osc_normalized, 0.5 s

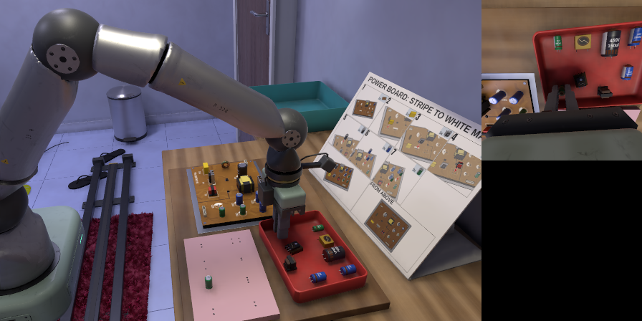R 582 -99 46, 0 0 -100, 8 -100 0, 12. Base. Camera 381 -693 561, 17 85 -49, 98 -21 -1

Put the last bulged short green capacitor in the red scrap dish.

[0.003, 0.000, -0.002, 0.000, 0.000, 0.000, 0.56, 0.000, 0.000, 0.000]
